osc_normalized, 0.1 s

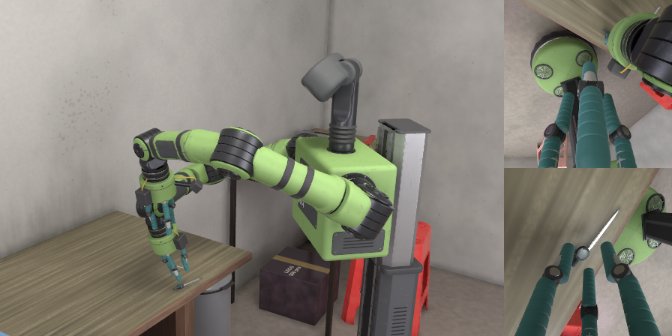R 424 -206 768, -32 -14 -94, -89 -30 35, 34. L 468 -85 965, -14 -21 -97, 27 -95 17, 39. Camera 554 1298 1563, -20 -93 -31, -98 21 3

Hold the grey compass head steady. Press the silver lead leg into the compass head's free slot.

[-0.026, -0.106, 0.021, 0.012, -0.096, -0.130, 0.25, -0.028, -0.076, -0.144, -0.030, 0.037, 0.043, 0.23]
